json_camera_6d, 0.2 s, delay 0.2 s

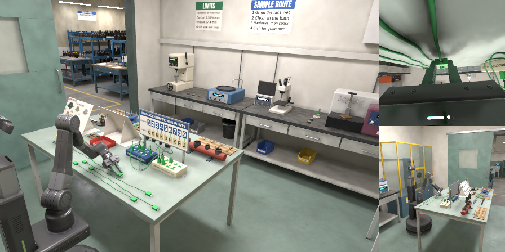R -475 317 1671, 63 74 -25, 61 -27 75, 24. Base. Camera 948, 4 -93 -36
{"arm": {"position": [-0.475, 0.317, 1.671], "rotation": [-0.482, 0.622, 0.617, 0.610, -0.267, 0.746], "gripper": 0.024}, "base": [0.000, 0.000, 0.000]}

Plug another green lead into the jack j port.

{"arm": {"position": [-0.441, 0.267, 1.625], "rotation": [-0.437, 0.471, 0.766, 0.712, -0.339, 0.615], "gripper": 0.000}, "base": [0.000, 0.000, 0.000]}
